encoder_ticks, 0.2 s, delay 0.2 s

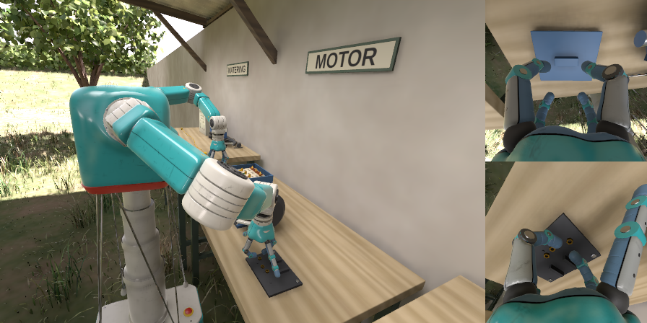R joints 40 73 -67 112 -112 68 -135, 361 -366 789, 1 1 -100, 99 11 1, 19, tips 0 -17 111, 97 0 108, 0 16 111, -97 0 108. L joints 86 59 -98 119 -96 65 27, 383 214 895, 1 0 -100, 63 -78 1, 64, tips 0 38 123, 38 0 123, 0 -39 123, -38 0 123. Torso joints 468. Base. Camera 81 -885 1291, 35 88 -32, 93 -36 5
2503,2873,1290,3327,772,2817,511,19,0,-17,111,97,0,108,0,16,111,-97,0,108,3028,2720,929,3405,958,2783,2352,64,0,38,123,38,0,123,0,-39,123,-38,0,123,468,0,0,2048

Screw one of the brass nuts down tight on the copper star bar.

2515,2854,1267,3301,769,2805,357,19,0,-16,111,97,0,108,0,16,111,-97,0,108,3028,2720,929,3405,958,2783,2353,64,0,38,124,39,0,124,0,-39,124,-39,0,124,468,0,0,2048
